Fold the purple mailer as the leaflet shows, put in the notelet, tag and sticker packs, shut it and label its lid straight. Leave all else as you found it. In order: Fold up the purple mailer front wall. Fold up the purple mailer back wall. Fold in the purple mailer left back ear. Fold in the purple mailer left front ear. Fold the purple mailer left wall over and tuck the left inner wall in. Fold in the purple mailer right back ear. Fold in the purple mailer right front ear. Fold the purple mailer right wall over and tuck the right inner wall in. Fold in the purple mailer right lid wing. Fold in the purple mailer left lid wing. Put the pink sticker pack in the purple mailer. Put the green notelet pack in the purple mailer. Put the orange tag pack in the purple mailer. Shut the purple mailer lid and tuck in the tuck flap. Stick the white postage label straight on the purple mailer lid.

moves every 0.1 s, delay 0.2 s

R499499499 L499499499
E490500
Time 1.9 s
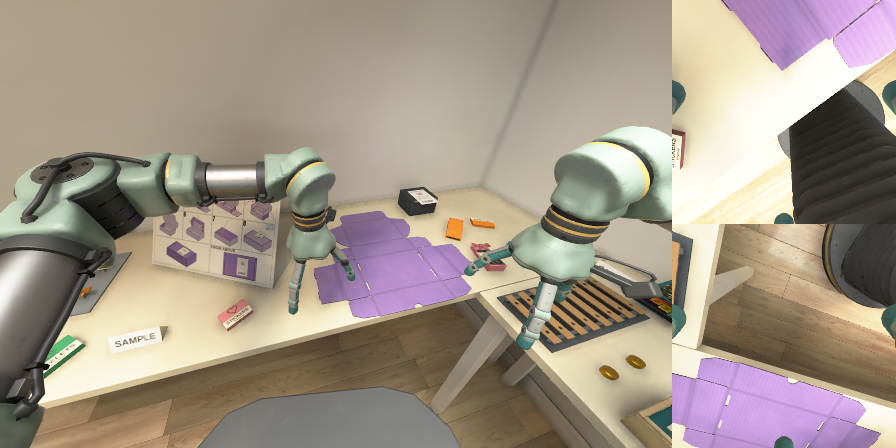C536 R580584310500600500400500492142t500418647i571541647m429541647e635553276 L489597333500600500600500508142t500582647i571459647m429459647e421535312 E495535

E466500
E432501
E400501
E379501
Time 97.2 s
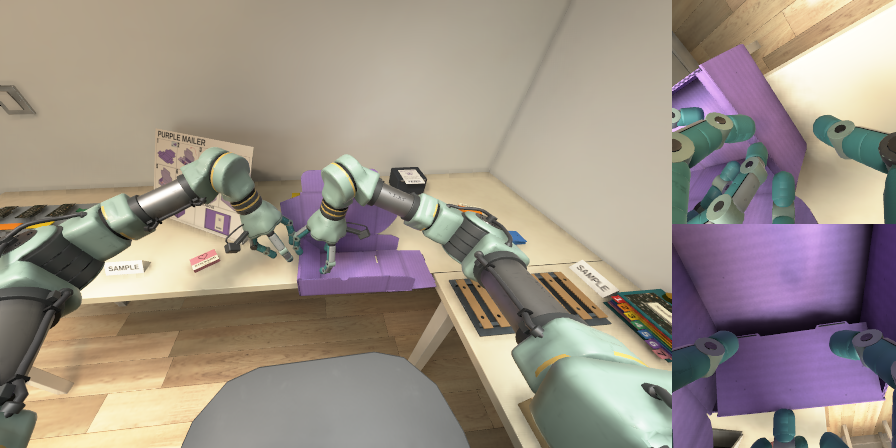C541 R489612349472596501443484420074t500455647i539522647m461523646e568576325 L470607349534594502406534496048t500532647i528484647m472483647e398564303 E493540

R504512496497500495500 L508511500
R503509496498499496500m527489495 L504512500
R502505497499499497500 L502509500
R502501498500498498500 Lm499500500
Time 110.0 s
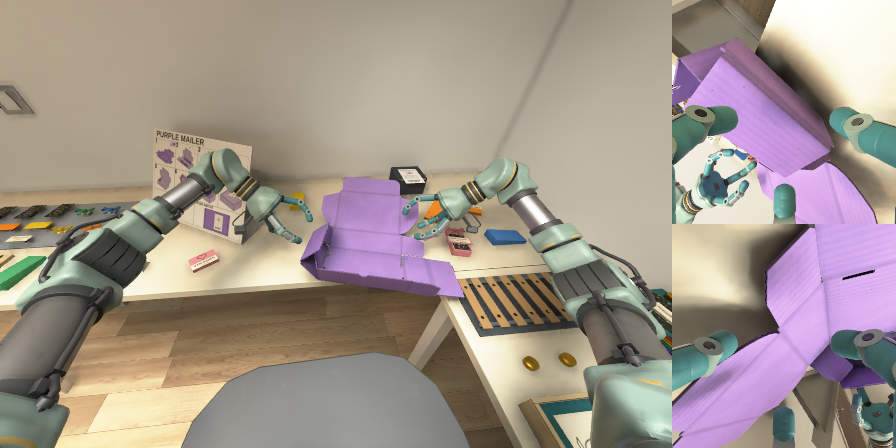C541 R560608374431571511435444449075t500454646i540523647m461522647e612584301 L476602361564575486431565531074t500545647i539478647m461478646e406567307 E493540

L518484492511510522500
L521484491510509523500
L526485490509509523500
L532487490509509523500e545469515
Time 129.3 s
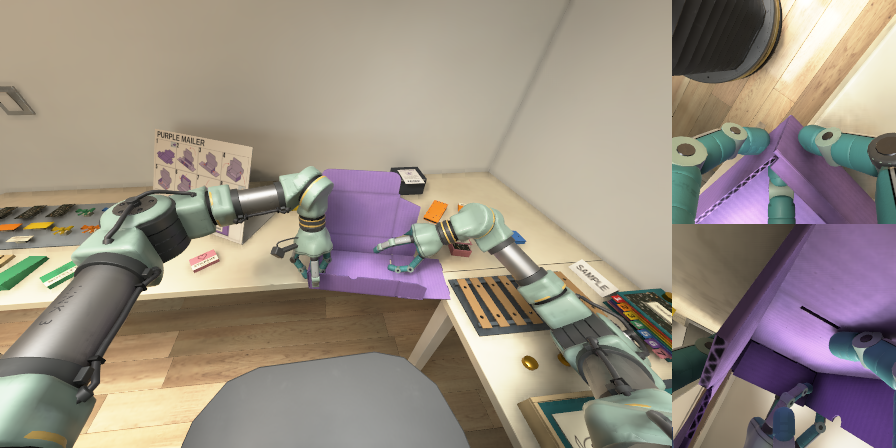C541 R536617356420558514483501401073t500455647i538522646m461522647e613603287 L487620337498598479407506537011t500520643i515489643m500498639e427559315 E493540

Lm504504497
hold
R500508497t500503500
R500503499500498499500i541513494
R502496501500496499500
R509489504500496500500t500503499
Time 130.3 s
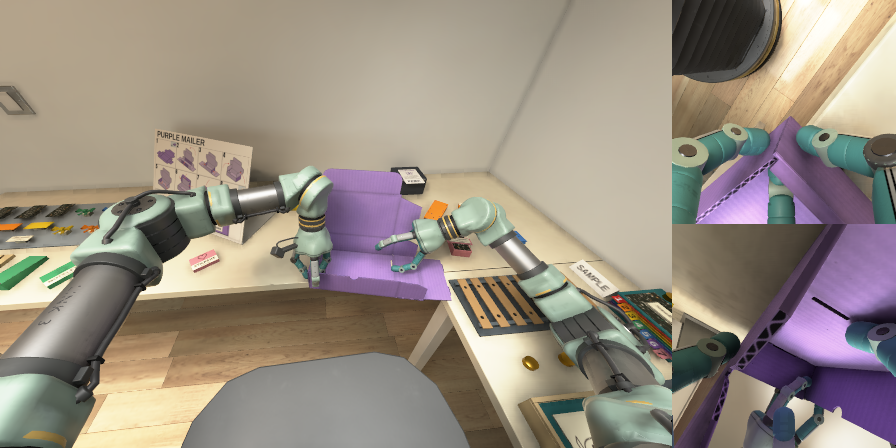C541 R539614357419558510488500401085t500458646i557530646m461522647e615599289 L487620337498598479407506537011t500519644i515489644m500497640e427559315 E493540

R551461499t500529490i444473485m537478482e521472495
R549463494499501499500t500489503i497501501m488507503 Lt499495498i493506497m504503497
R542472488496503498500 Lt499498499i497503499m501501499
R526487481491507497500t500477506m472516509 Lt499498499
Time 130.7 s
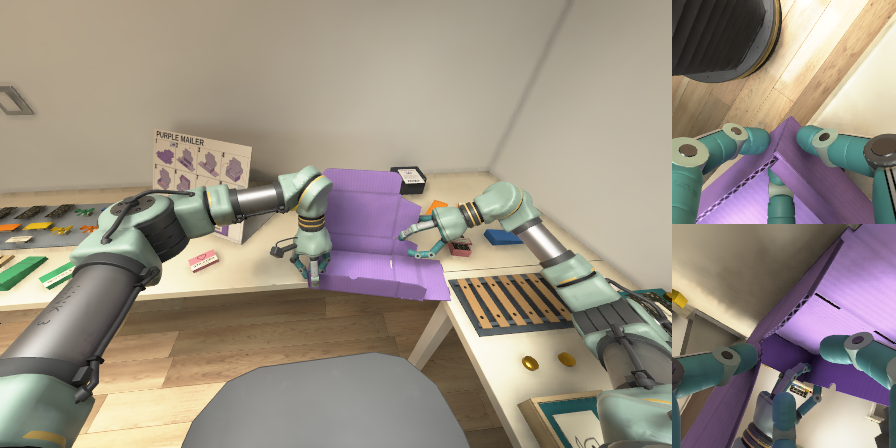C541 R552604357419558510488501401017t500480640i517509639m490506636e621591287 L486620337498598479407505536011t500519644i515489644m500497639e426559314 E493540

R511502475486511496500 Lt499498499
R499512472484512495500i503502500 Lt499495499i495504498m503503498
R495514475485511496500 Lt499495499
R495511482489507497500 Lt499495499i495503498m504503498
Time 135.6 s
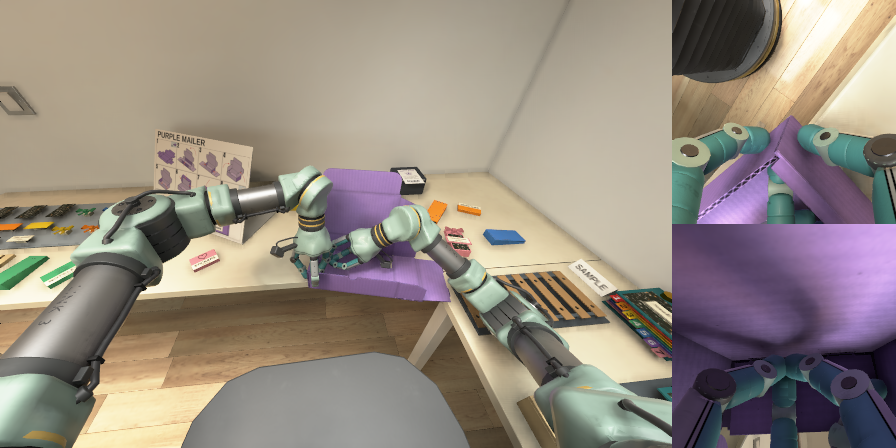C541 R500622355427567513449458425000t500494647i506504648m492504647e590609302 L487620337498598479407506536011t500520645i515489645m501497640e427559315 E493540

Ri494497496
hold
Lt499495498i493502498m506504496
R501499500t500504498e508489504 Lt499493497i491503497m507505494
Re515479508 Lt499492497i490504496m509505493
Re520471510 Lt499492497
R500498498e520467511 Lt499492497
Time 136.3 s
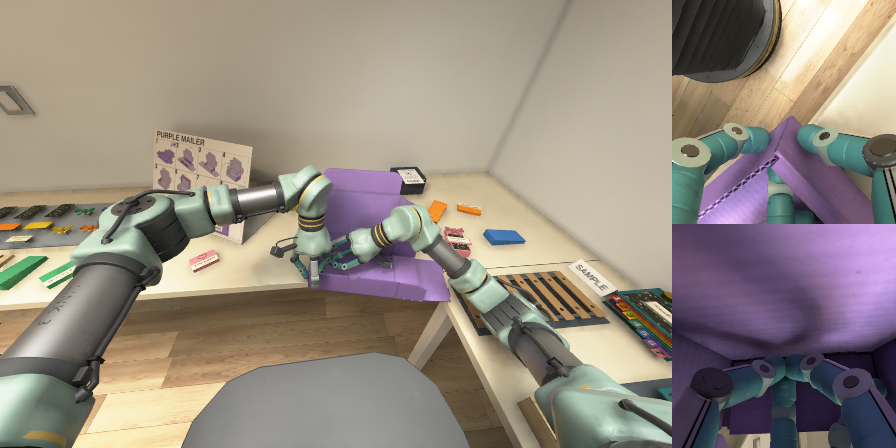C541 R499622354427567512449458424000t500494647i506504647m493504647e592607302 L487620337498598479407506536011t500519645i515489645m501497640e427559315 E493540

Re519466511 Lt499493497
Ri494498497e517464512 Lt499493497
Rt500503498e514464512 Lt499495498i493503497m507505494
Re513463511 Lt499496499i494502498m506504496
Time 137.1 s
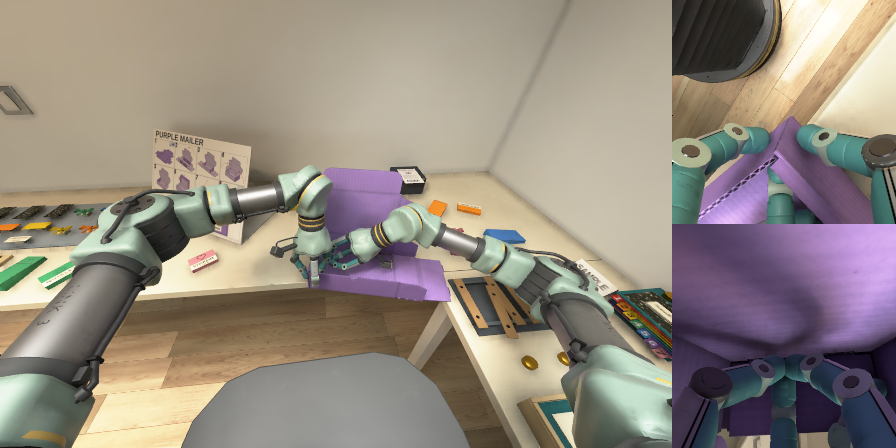C541 R499622354427567513449458424000t500493646i506504647m493504647e602585308 L487619337498598479407505536011t500519645i515489645m501497640e427559314 E493540

Re502467509 Lt499497499i495502498m505503496
Lt499496499m506504496
Lt499495498i493503497m507504495
Ri495498497 Lt499493497i491504496m509505493
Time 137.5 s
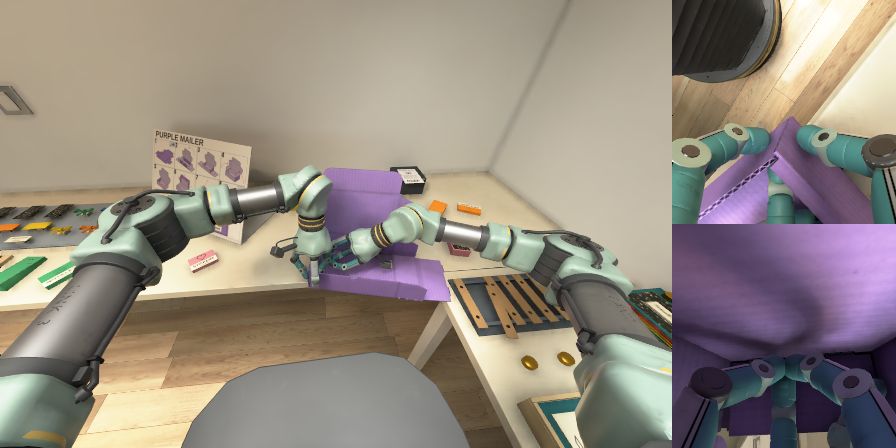C541 R499622354426567513449458424000t500493646i506504647m493504647e603574311 L487620337498598479407505536011t500519645i515489645m501497640e427559314 E493540

Lt499492497i490504496
Lt499493497
Rm504498498 Lt499493497
Lt499493497m510506493
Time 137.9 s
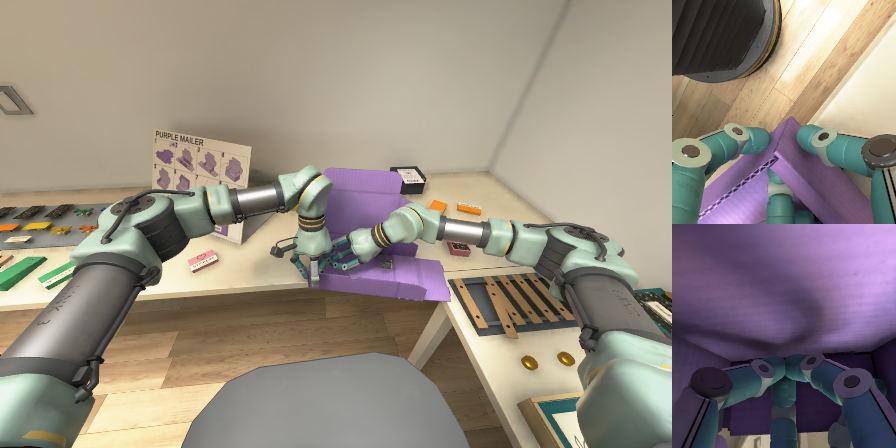C541 R500622354427567513449458425000t500493646i506504647m493504647e603574311 L487620337498598479407505536010t500519645i514489645m501497640e427559314 E493540

R495500499 Lt499493497
R490501500500499501500t500503498
R486502501499499501500
R483503501
R484503501499499501500
R486503500
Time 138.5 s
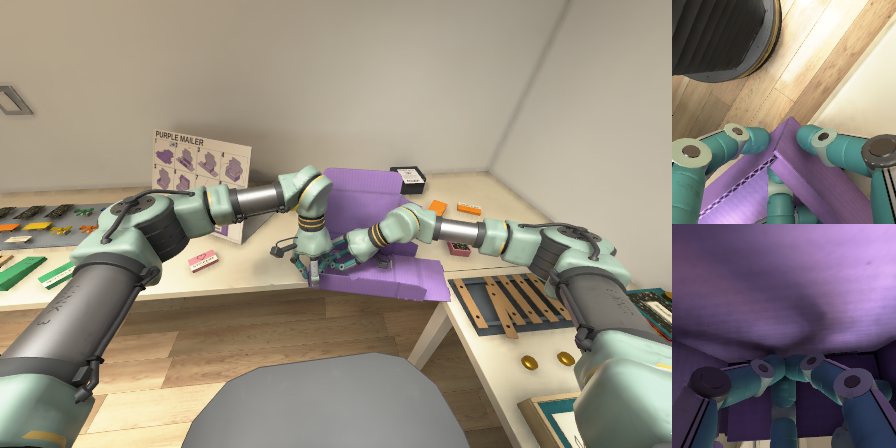C541 R496623354426566511450457424000t500493646i506504647m493504646e601575313 L487619337498598479407506536011t500519645i515489645m501497640e427559314 E493540

R490501500
hold
hold
hold
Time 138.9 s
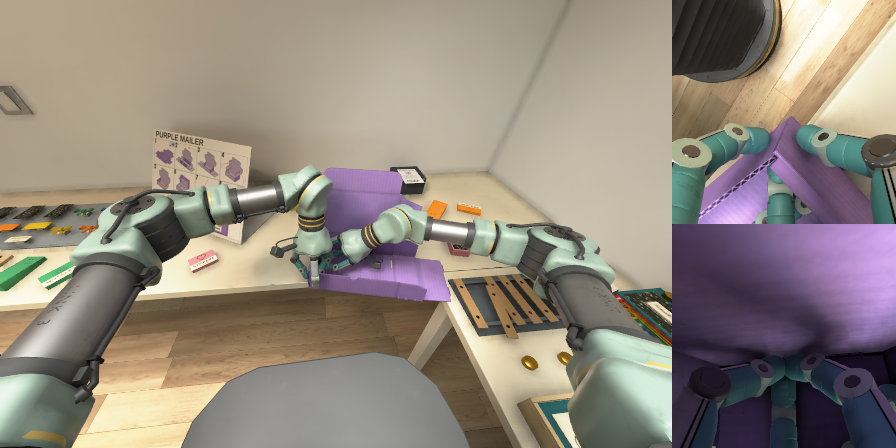C541 R493624355425566511451457424000t500493646i506504647m493504646e598576314 L487619337498598479407506536011t500519645i515489645m501497640e427559314 E493540

hold
R498499499
R497500499
R496501499
R496503498i495499497
R497504498t500513493i483491489m516491490
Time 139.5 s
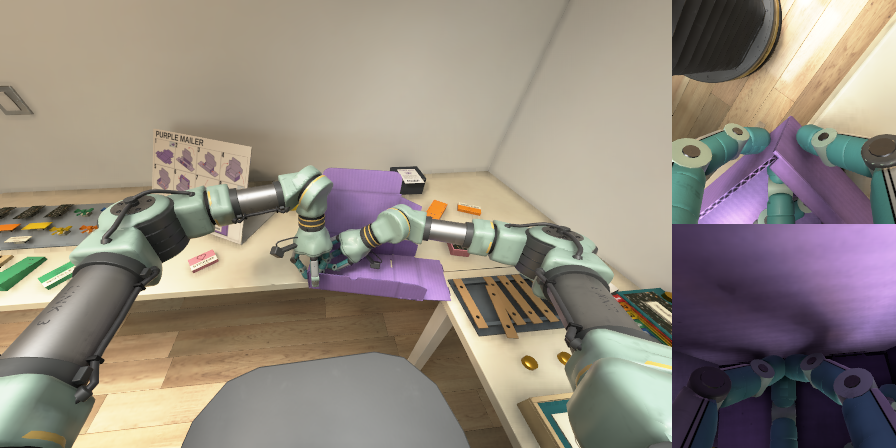C541 R492624355425566511451457424000t500493646i506504647m493504646e597576314 L487619337498598479407506536011t500519645i514489645m501497640e427559314 E493540

R498505498t500520488i474486480m524487482
Rt500524484i470483474m529484475
Rt500526482i467480469m531482471
Rt500528479i465478464m534480466 Lt499493497i491504496m510505492
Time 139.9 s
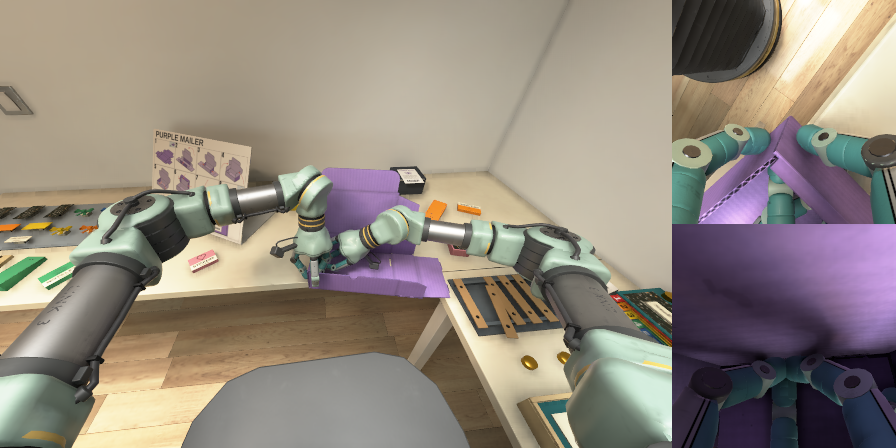C541 R492625355425565511451457424000t500496645i505505646m494504646e597577314 L487619337498598479407506536010t500519645i514489645m501497640e427559314 E493540

Rt500530476i462477459m536478461
Rt500530476
Rm536478462
Rt500531477i462475460 Lt499495498i493503497m508504494
L498500498t500498499i498501499m503501498
Ri462475459 L498499497t500501500i501500500m499500500
Rt500530476i462475458 L497499497t500502500i502499500m498499500
L497499497t500503500i503498500m497498500
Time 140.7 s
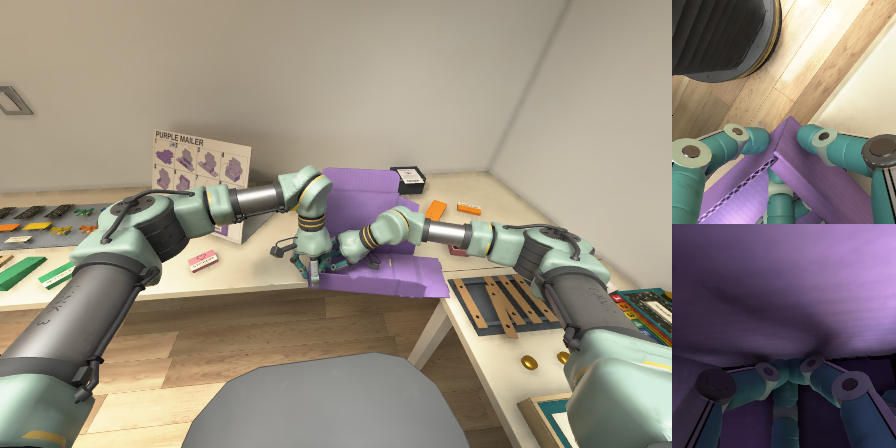C541 R492625355425565511451457424000t500497645i504505647m494505646e597577314 L486619337498598479407506536012t500520645i515488645m500497640e426559314 E493540

L497499497t500504500i504498500m497498500
Lt500505501i505499501m483492504
Lt500503501i504500501m477490506
L499497499i504500501m481492505
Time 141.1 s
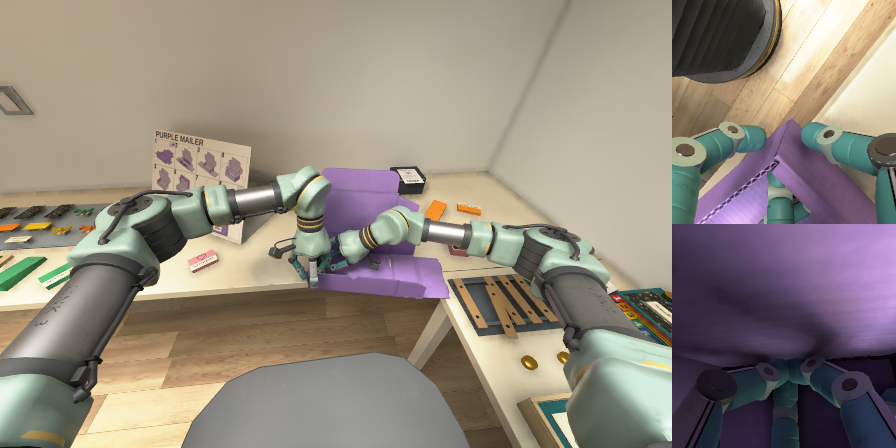C541 R492625355425565511451457424000t500497645i504506647m494505646e597577314 L486620336498598479407506536021t500524645i519487645m494494641e425559314 E493540

L499489499t500501501m491497503
L499480499
L499471498
L499466499
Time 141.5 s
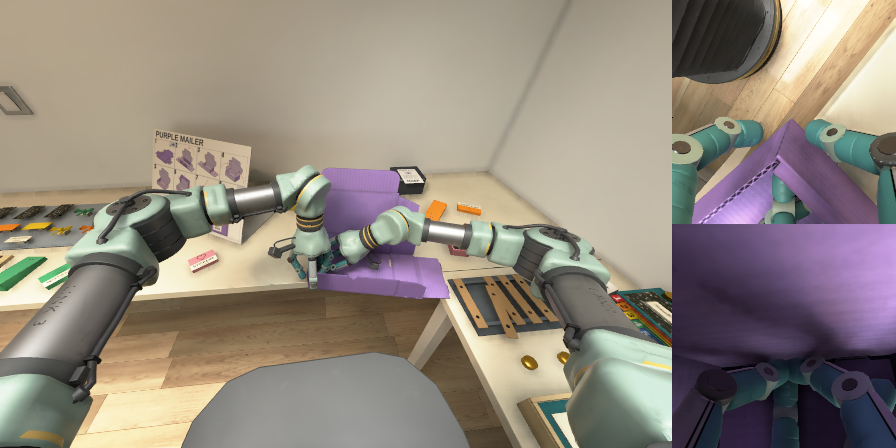C541 R492625355425565511451457424000t500497645i504506647m494505646e597577314 L486617336498598479407506536036t500526647i522487646m477487646e425557314 E493540

L496467505503496499500
L492471512506491497500
L488479519510486495500
L486486525512482494500
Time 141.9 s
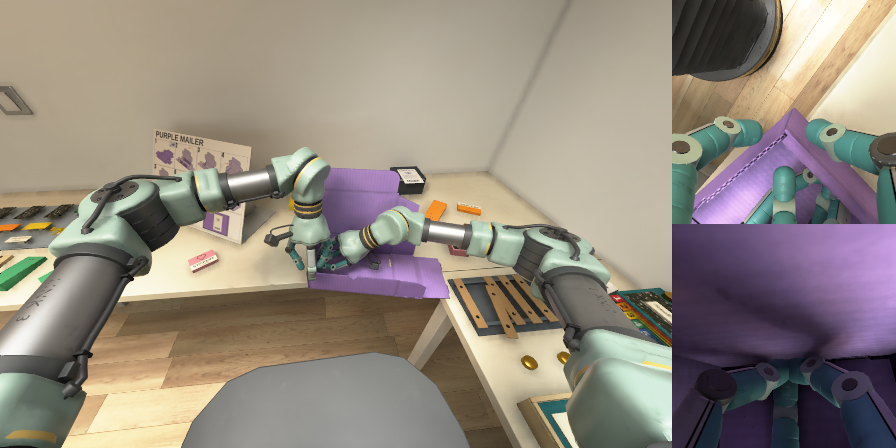C541 R492625355425565511451457424000t500497645i504506647m494505646e597577314 L485608337499598481406506534036t500526647i522487646m477487646e424551314 E493540

L488492532513482495500
L491496538512484497500
L498498538509489501500
L502500534506493503500
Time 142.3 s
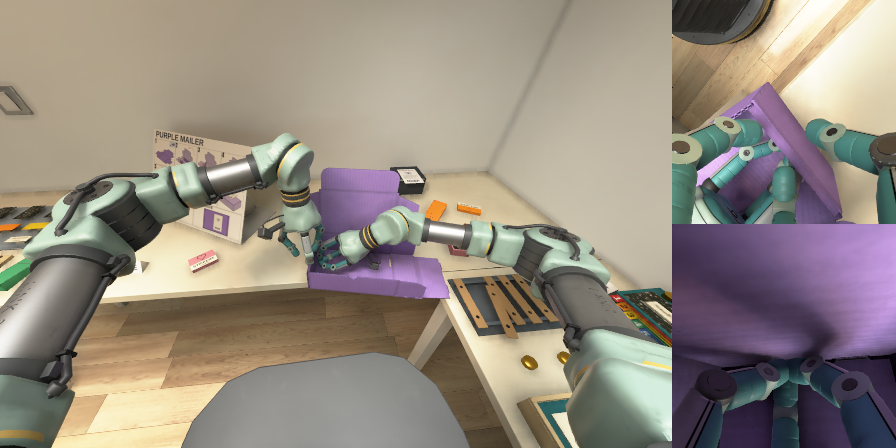C541 R492625355425565511451457424000t500497645i504505647m494505646e597577314 L482605347507600494402508517036t500526647i522487646m477487646e419551313 E493540

L504500522503497504500
L502500512
hold
hold
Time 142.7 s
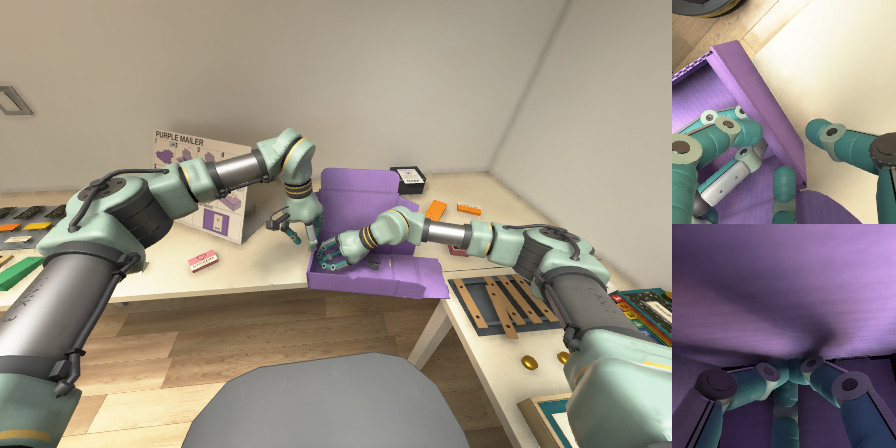C541 R492625355425565511451457424000t500497645i504506647m494505646e597577314 L483605356504600499401504511036t500526647i522487646m477487646e424550314 E493540

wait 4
L498499498
hold
hold
hold
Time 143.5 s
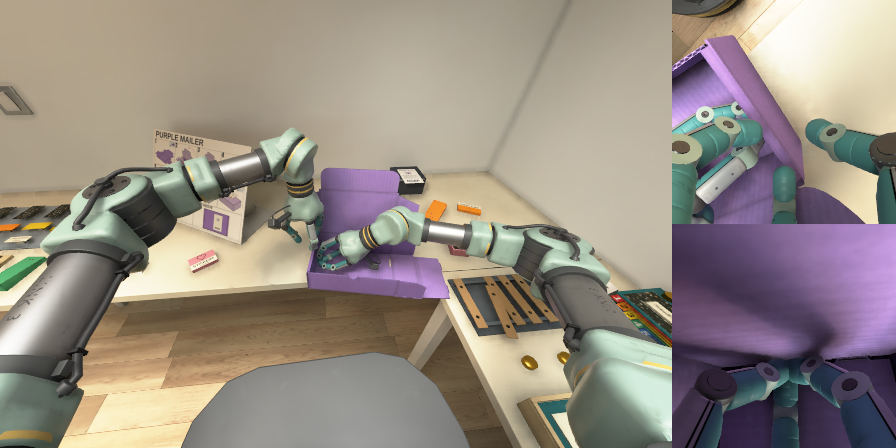C541 R492625355425565511451457424000t500497645i504506647m494505646e597577314 L483605356503600500401503511036t500526647i522487646m477487646e424550314 E493540

hold
L500502499500500502500
L502505498500501503500
R498503498 L502509498
L502511498
R497503498 L500514499500500501500
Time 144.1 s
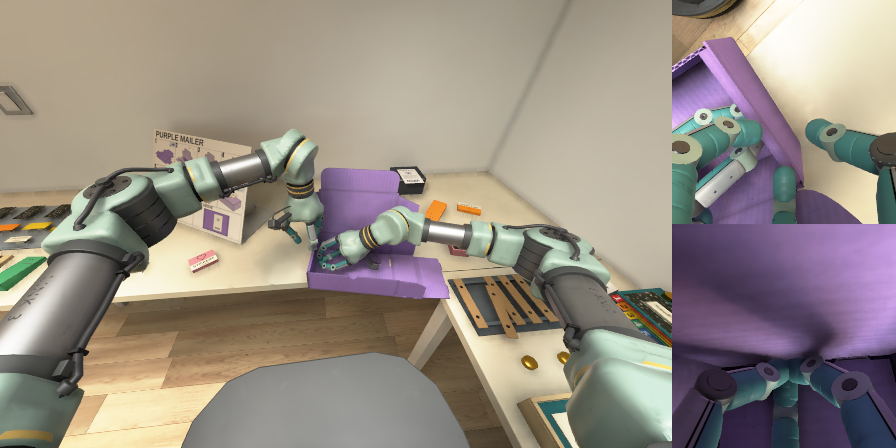C541 R492625355425565511451457424000t500497645i504506647m494505646e597577314 L483606356501600500401502512036t500526647i522487646m477487646e426550314 E493540

L499515499
L498518499
L498521499m500499501
Li500499502m500498502
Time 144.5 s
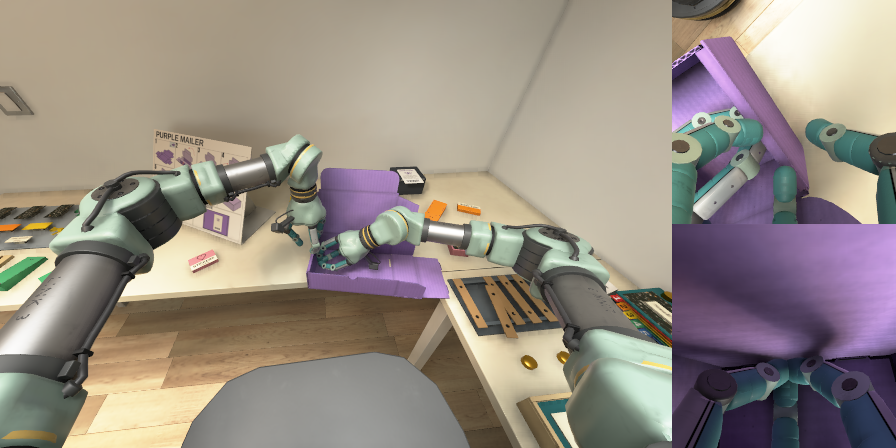C541 R492625356425565511451457424000t500497645i504505647m494505646e597577315 L483608357501600500401501512036t500526647i523488645m477488646e426552315 E493540

Li500498503
Lm500497503
Li500497504m500496503
hold
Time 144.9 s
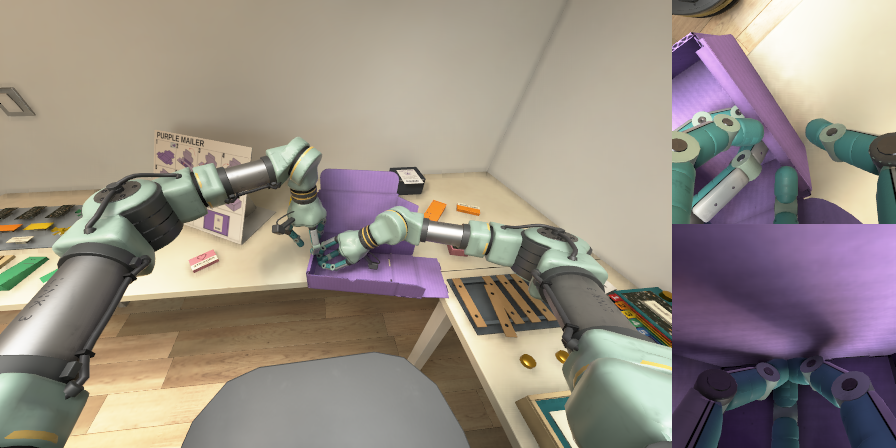C541 R492625356425565511451457424000t500497645i504505647m494505646e596577316 L484609357502600501401502512036t500526647i523488644m477489645e426553316 E493540

L496519499i500496504m499495504
hold
Li501496504m499495503
Lm499494503
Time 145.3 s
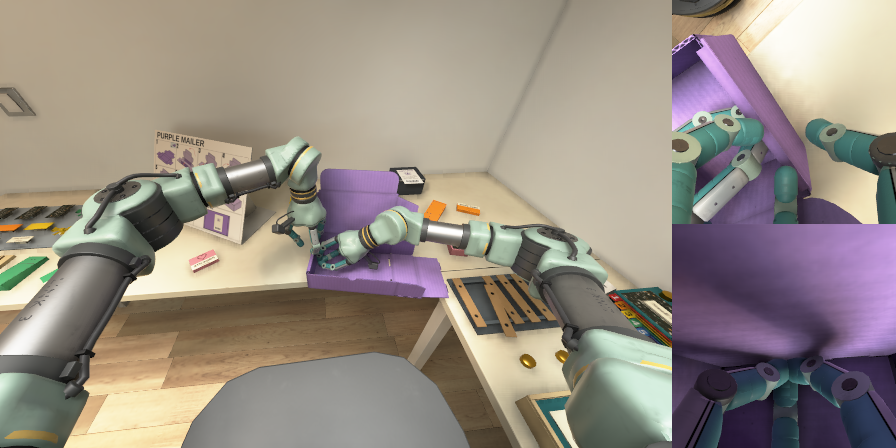C541 R492625356425565511451457424000t500497645i504506647m494505646e596577316 L484609357502600500401502512036t500526647i523488645m477489646e426553316 E493540

L497518499i501495504
L497514499
L497508499m498493503
L497502499i501495504m498493503
L498497499i501495504
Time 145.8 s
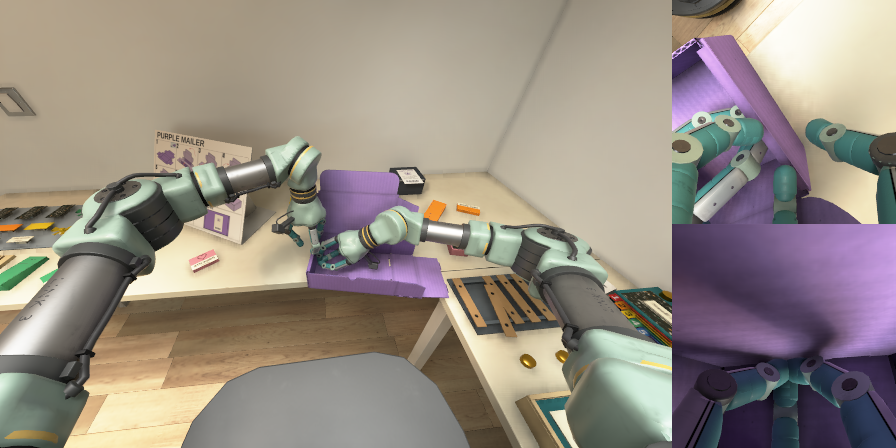C541 R492625356425565511451457424000t500497645i504506647m494505646e596577316 L483608357502600500401502512036t500526647i523487646m478488646e426552316 E493540

R499500497500499499500 L499493498
R501497496500498499500 L499491498501500501500i502496502
R504495496500497499500 L500491498i502497500m499500500
R507493496 L499492498i501501498m501504498
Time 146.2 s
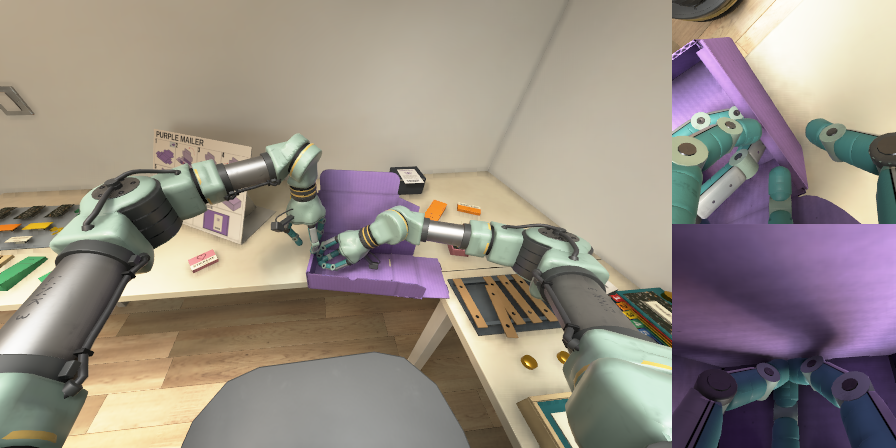C541 R492625355425565511452457424000t500497645i504506647m494505646e597577314 L483607356500600499401500512040t500526647i523484650m476482649e426550314 E493540

R506493497500499500500t500529477i463476460m535479464 Li500503497m501505498
Li499503498
Rt500530476i462475458m536478462
hold
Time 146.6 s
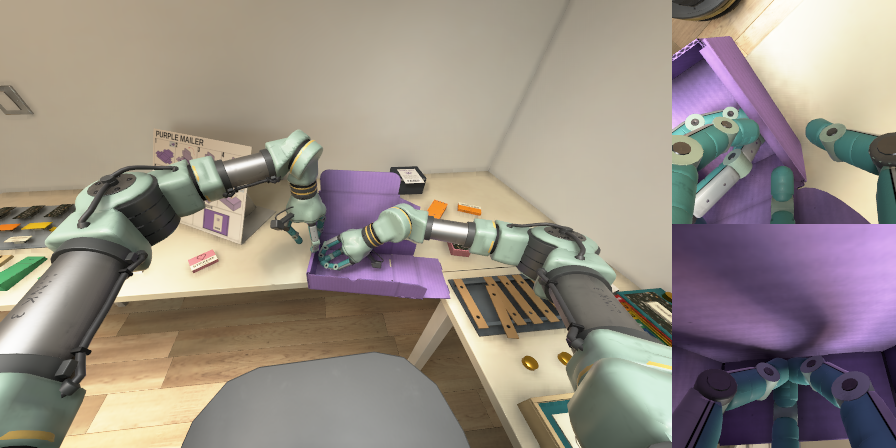C541 R494623354425566509453457423000t500497645i504506647m494505646e599576314 L483606356500600500401500512038t500526647i523486647m477486647e426549314 E493540

hold
R508496498
R517494496
R529491494499501498500t500525481i467478467m531481470 L502499496
R536489492497502496500t500519486i473482475m525485478 L504499494
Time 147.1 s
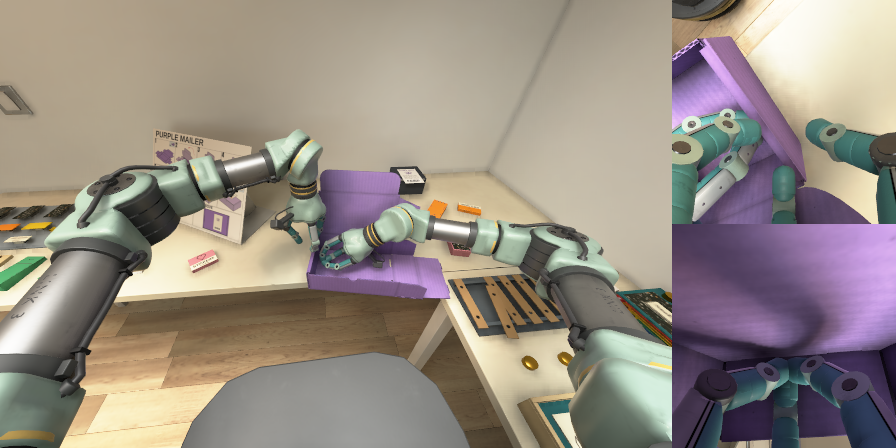C541 R496623354425566509453457423000t500497645i504506647m494505646e600575313 L483606356500600500401500512037t500526647i523486647m477487647e426549314 E493540

R542487491495505492500t500513491i480487484m518489486 L506499493
R544485489492507488500t500507495i487492491m510494493 L506499492
R544485488490510485500t500501498i496497497m502500498 L506500492
R542486488488512484500t500500499i497498498m502500499 L506502491
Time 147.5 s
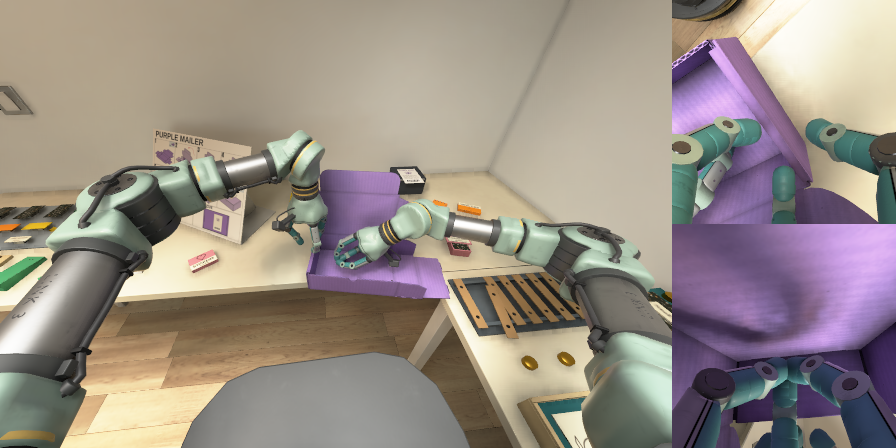C541 R508620352430571509447457427000t500495645i505505647m493504646e608570308 L485606354500600500401500512037t500526647i523486647m477487647e427549314 E493540

R538488488488514484500m502500499 L505507493
R536490488488515485500 L503513495
R533492489488517486500e508477495 L501517497
R531494490488517487500e506478496 L500519498
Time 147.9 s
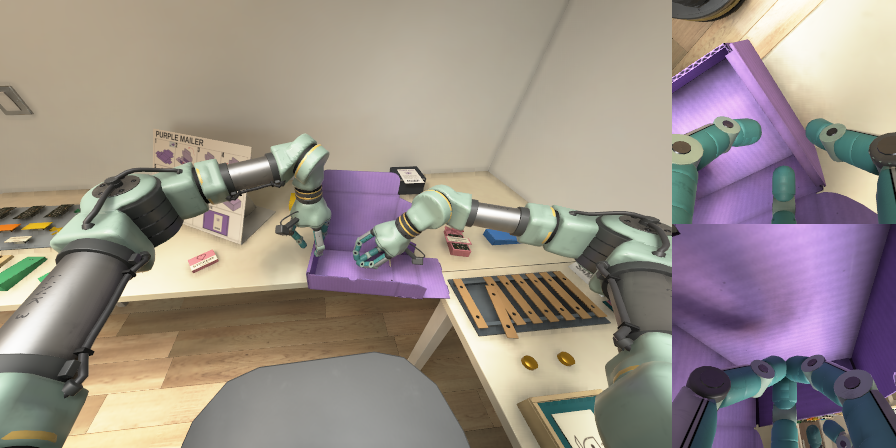C541 R521616348444582508431458441000t500494645i505506647m492505646e613562305 L487607353500600500401500512037t500526647i523486647m477487647e427551314 E493540

R530495490488518487500e505481496 L500519498
R530495490489518488500 L499518499
R528496490490517488500 L499518499
R525496492491515490500m503500499 L499515499
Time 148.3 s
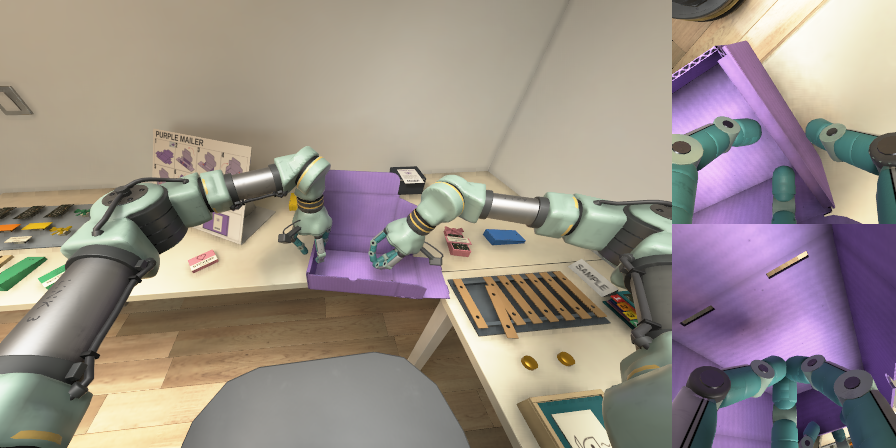C541 R531615345457590506416462461000t500494645i505506647m492505646e616555303 L487614352500600500401500512037t500526647i523486647m477487647e427555315 E493540

R517497494493511493500 L499510499
R509497496496506496500m504500499
R503498498
Rt500502499
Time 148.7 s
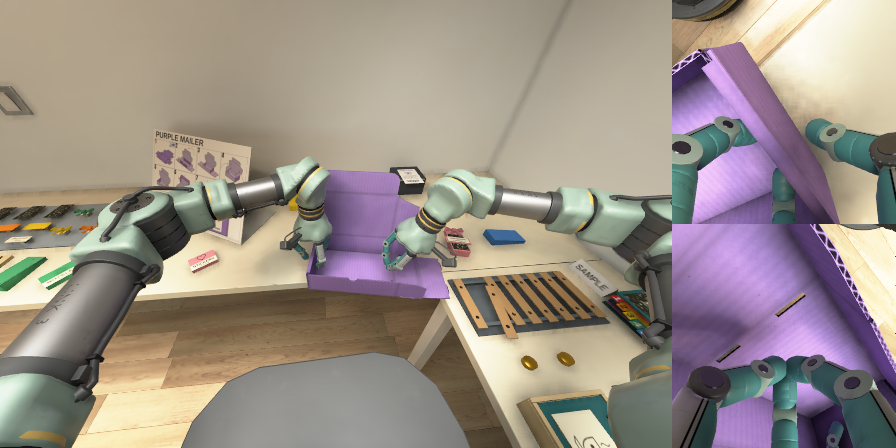C541 R538615343465594504409467476000t500494645i505506647m492506646e617553302 L487618352500600500401500512037t500526647i523486647m477487647e427558315 E493540

Rm504499498
hold
Rm503500498 Lt500495500i495503500m504503500
R500499499499502499500t500492501i505503500m495505500 L500499498t500488500i489507500m511507500
R502499498498505499500t500472502i522513502m479514502 L501499498t500488500i489507500m511506500
R504499498497507499500t500467501i533519500m469519501 Lt500495500i496503499m504502499
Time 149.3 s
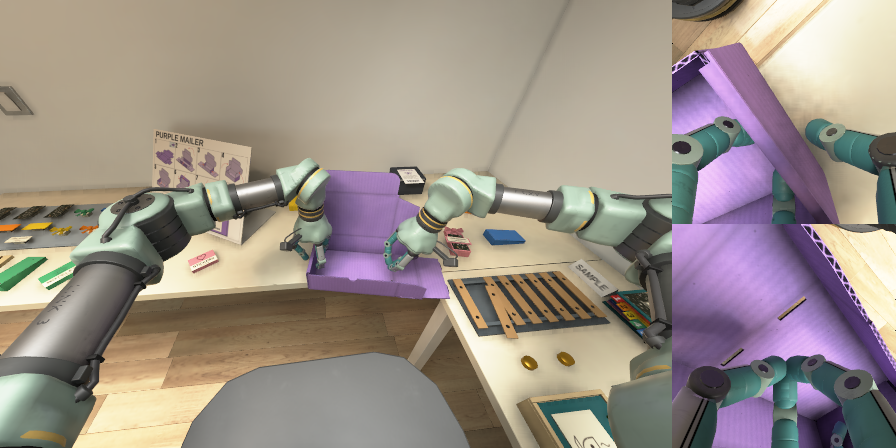C541 R538615343466594504408468476000t500493645i506506647m492506646e617553302 L487618352500600500401500512032t500524647i521487647m479488647e427558314 E493540

R506499498497508499500t500468499i529517499 Lt500490496i486508493m513507493
R508499498497509499500t500483499i518509498m484508499 Lt500478487i473516480m526515481
R509499498497508499500 L498498498500499500500t500469478i464522467m536521468
R504499498497507499500 L491498496500498500500t500468477i471521470m529520471
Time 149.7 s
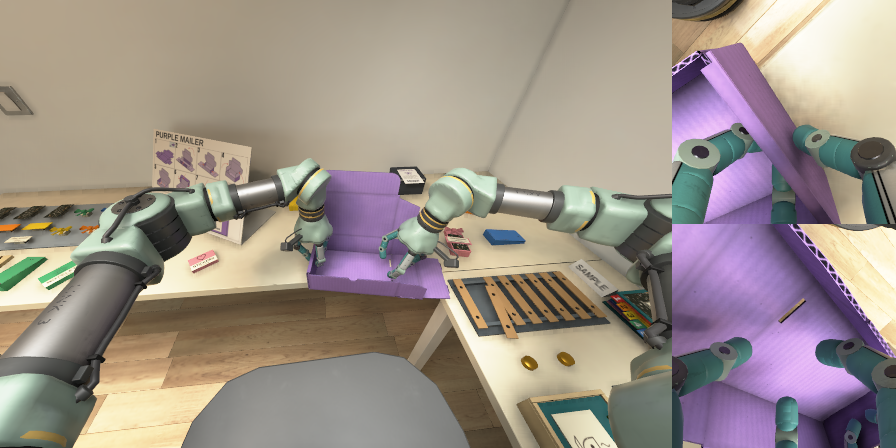C541 R540615343467594503407468484068t500458647i535523647m465523648e618553302 L487618352500600500401500512010t500514646i509493645m490493645e427558315 E493540

R499499499497505499500m499499500 L484498494500496500500i472521471m528521472
R494499501497504499500i500499500 L476498492500495500500m527521473
R491499502t500501500 L473499491500494500500i472522472
R491500502498502499500i499499500 L471499490500494500500m527522473
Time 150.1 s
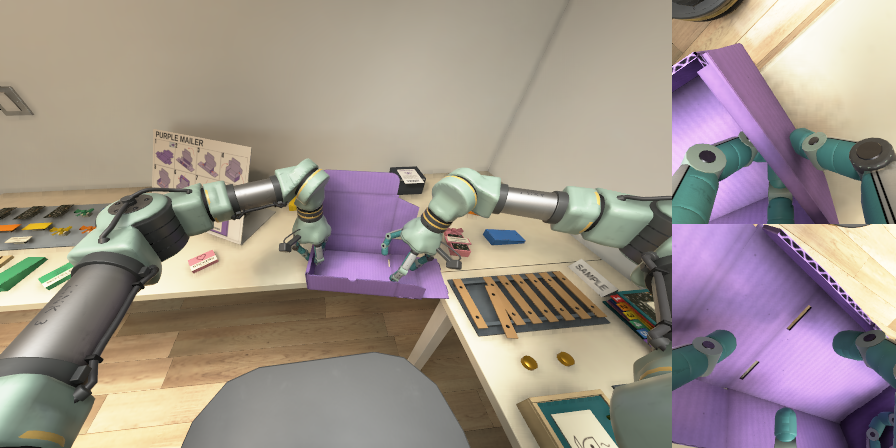C541 R541615343468595503406468492076t500454647i540524647m461524647e617553302 L484618351500600500400500509003t500513645i505494643m495494643e423558314 E493540

R492500503498502499500i499499500m501499500 L471499490500494500500
R494499504497502499500 L471498490500494500500i473523471m526522473
R495499504497503499500 L471498490500494500500
R496499505497503499500 L472499490500494500500
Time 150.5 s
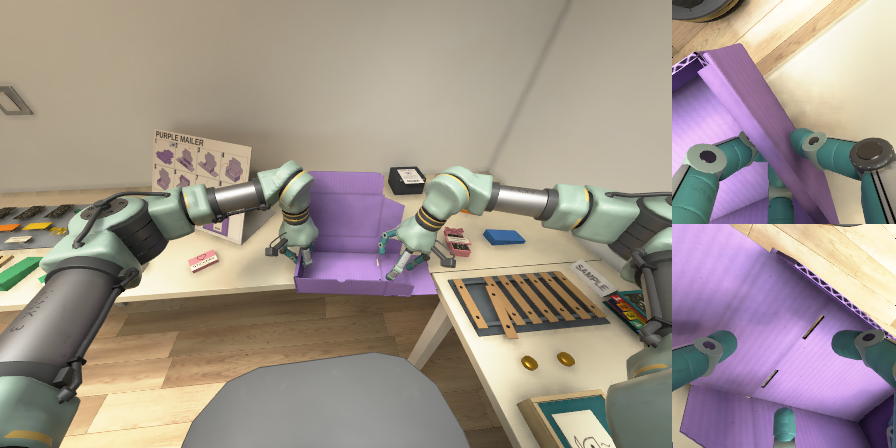C541 R539616344469595501405469495075t500454647i539523647m461523647e615553304 L476618349500600500400500503003t500513645i505494643m495494643e415559311 E493540

R498499506 L472499490500494500500
R500499507498503499500 L473499491500494500500i474523472m525523474
R501499506498502499500 L475499491500494500500
R501499505498502499500 L482499493e485507492
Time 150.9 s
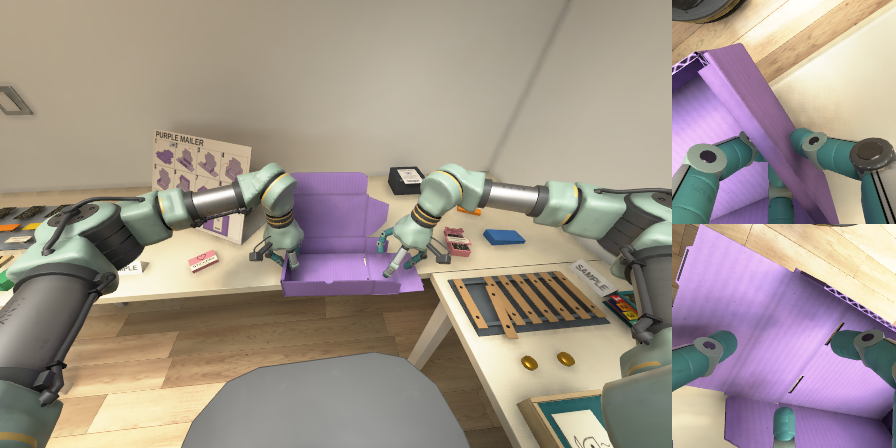C541 R538616346470595499405470498074t500454647i539523647m461523647e613553306 L468618346500600500400500497003t500513645i505494643m495494643e407559308 E493540

Le493506496
hold
L498498499t500469477i475524473m524523475
hold
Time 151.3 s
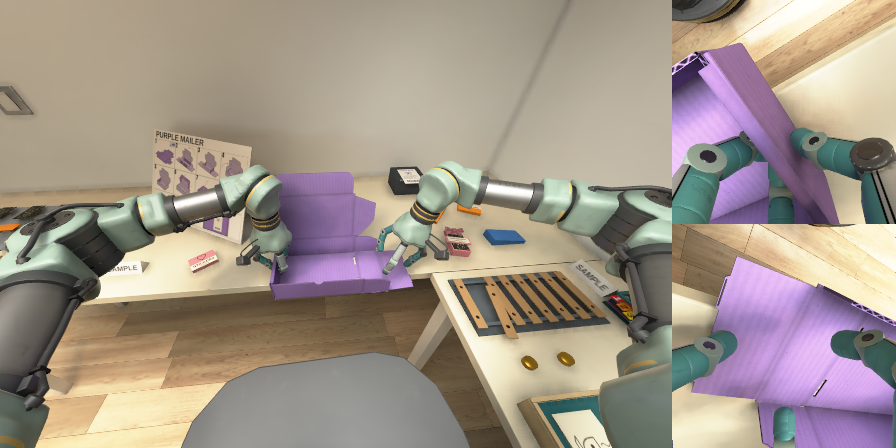C541 R539616348471596497404471501074t500454647i539523647m461523647e612552307 L462618345500600500400500492003t500513645i505494643m495494643e403560306 E493540

hold
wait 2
Lt500482490i486512489m514511490
Lt500499500i499500500m501500500
Lt500502500i501499500m499499500
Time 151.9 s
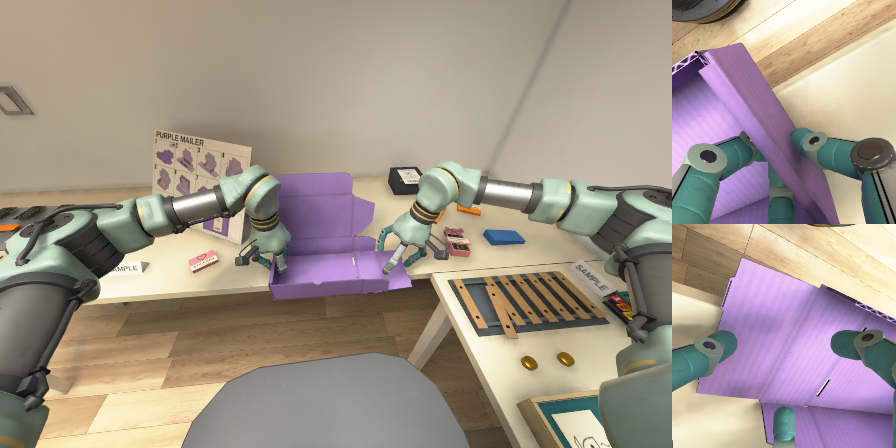C541 R539616348471596497404471501074t500454647i539523647m461523647e612552307 L462618345500600500400500492004t500513645i505494644m494494643e403560306 E493540

Lt500503500i502499500m498499500
Lt500503499i503499499m497499499
Lt500507500i509496501m492497501
Lt500517500i518492502m482492502
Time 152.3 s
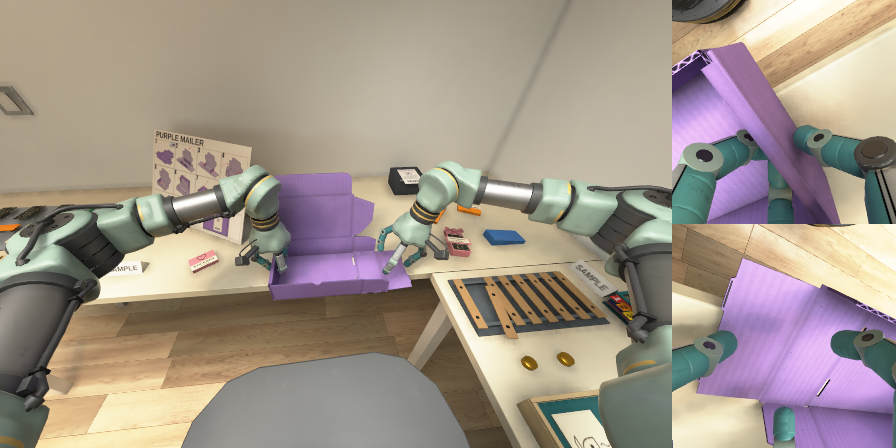C541 R539616348471596497404471501074t500454647i539523647m461523647e612552307 L462618345500600500400500492010t500518646i508492644m492492644e403560306 E493540

Lt500523501i524488503m476488503
Lt500517500i520490501m480490502
Lm487494501
hold
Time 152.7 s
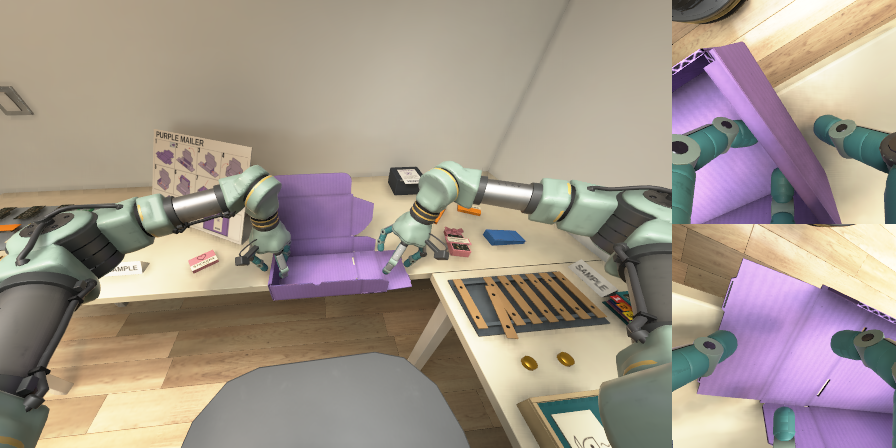C541 R539616348471596497404471501074t500454647i539523647m461523647e612552307 L462618345500600500400500492056t500539647i529482647m471482646e403560306 E493540

Li503499500m497499500
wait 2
L500497498
L501493496
L501485495
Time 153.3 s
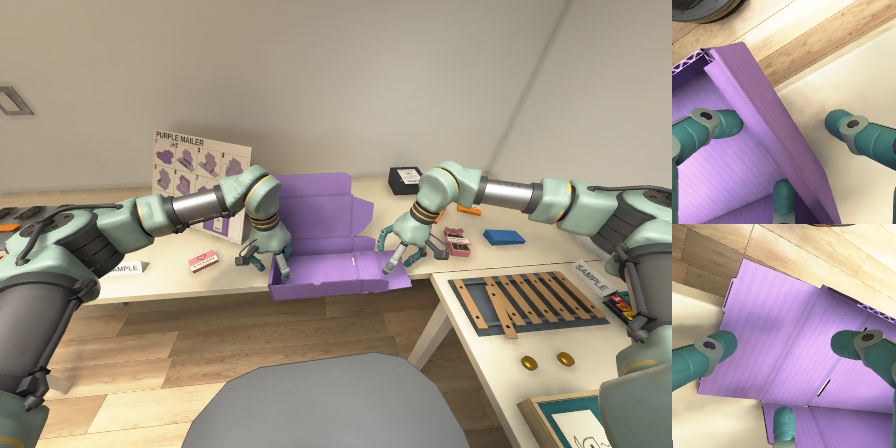C541 R539616348471596497404471501074t500454647i539523647m461523647e612552307 L462618345500600500400500492066t500541646i535479646m465480647e403560306 E493540

L501477495
R501499499500501500500 L502470496500501500500
R502499501499503502500 L505465498500503500500
R503500502498504503500 L510468500500508500500
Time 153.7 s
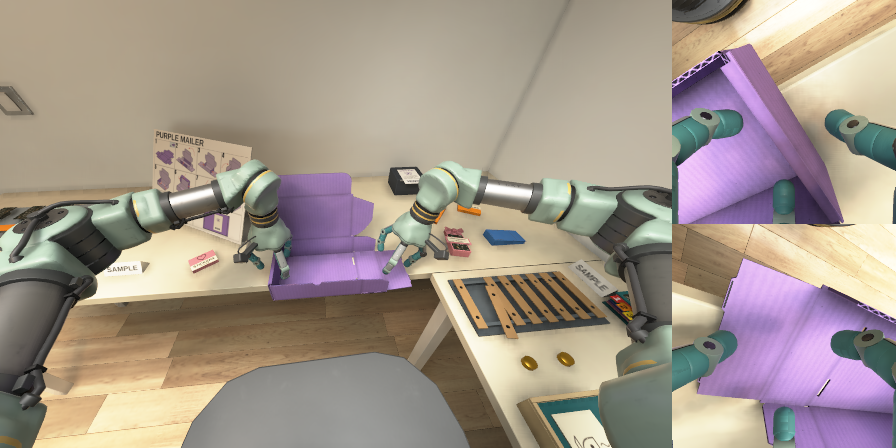C541 R539616348471596498404471501074t500454647i539523647m461523647e612552307 L462613344500600500400500492066t500541646i535479646m465480647e403557306 E493540

R504501504497506505500 L517477503500515500500
R504501505497506505500 L523487505500520500500
R504501507497507506500 L527494506500523500500
R503501509497507506500 L528498506500524500500
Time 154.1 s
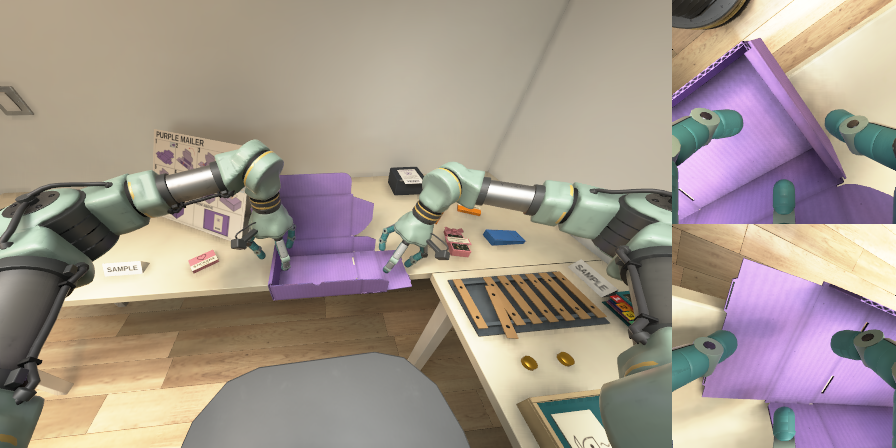C541 R540616349467594497406467507074t500454647i539523647m461523647e614554306 L467605345500600500400500505066t500541646i535479646m465480647e407551308 E493540

R503501511497507506500 L528500506500524500500
R502502514497507505500 L526507506500523499500
R501502516498505504500 L524519505500520499500
R499502518499504503500 L518533504500515500500
